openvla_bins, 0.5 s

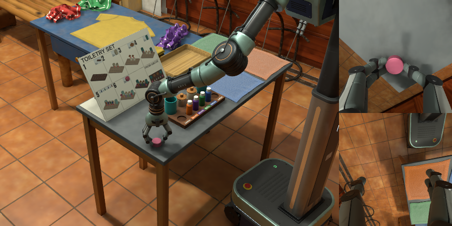R 723 -442 2120, -1 80 60, -76 38 -52, 126, tips 0 -75 146, 12 74 147, -12 74 147. L -51 112 1674, 0 80 59, 99 -7 10, 32, tips 0 24 145, 12 -25 146, -12 -25 146. Base. Camera 1117, 1 -80 -60

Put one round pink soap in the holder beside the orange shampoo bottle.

128 128 128 128 128 128 255 128 128 128 128 128 128 128 128 128 128 124 126 128 128 128 32 128 128 128 128 128 128 128 129 128 128 128 128
